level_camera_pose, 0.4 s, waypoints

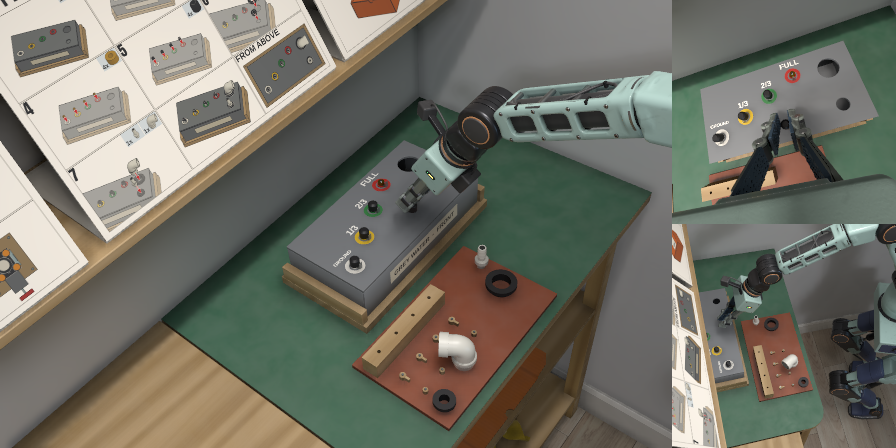R 40 925 951, -38 85 35, 68 0 74, 16. Base. Camera 1871, -7 71 70, 100 10 0
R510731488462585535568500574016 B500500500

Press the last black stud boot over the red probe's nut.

R499731509460585534564500577000
